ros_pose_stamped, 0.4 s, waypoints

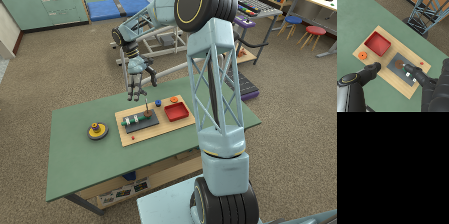R 679 44 1031, -38 -23 -90, -60 80 4, 62, tips 0 -44 176, 30 124 157, 0 42 178, -30 120 161. Base. Head -20 50. Camera 12 177 1630, 60 -22 -77, -34 -94 0
pose: {position: {x: 0.6791, y: 0.0438, z: 1.0313}, orientation: {x: 0.311, y: -0.923, z: 0.052, w: 0.221}}
gripper: {position: 0.0621}
thumb: {thumb_x: 0.0000, thumb_y: -0.0438, thumb_z: 0.1755}
index: {index_x: 0.0303, index_y: 0.1244, index_z: 0.1571}
middle: {middle_x: 0.0000, middle_y: 0.0416, middle_z: 0.1779}
ring: {ring_x: -0.0303, ring_y: 0.1202, ring_z: 0.1609}
base: {forward: 0.0000, left: 0.0000, turn_left: 0.000}
head: {pan: -0.349, tilt: 0.874}

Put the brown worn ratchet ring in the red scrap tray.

pose: {position: {x: 0.6441, y: 0.0804, z: 0.9604}, orientation: {x: 0.399, y: -0.888, z: 0.072, w: 0.219}}
gripper: {position: 0.0627}
thumb: {thumb_x: 0.0000, thumb_y: -0.0446, thumb_z: 0.1755}
index: {index_x: 0.0303, index_y: 0.1245, index_z: 0.1570}
middle: {middle_x: 0.0000, middle_y: 0.0411, middle_z: 0.1782}
ring: {ring_x: -0.0303, ring_y: 0.1226, ring_z: 0.1585}
base: {forward: 0.0001, left: 0.0000, turn_left: 0.000}
head: {pan: -0.348, tilt: 0.874}
